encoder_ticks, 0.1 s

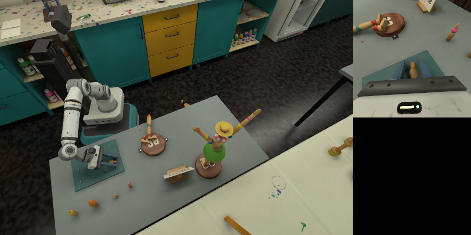R joints 89 34 69 51 79 82, 243 -630 745, 77 -3 -64, -4 -100 0, 36. Torso joints 55. Base. Camera 525 -1020 1662, 7 57 -82, 99 -11 1
3060,2436,2834,2634,2951,2981,36,55,0,0,2048

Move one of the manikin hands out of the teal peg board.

3066,2441,2823,2628,2965,2982,36,55,0,0,2048
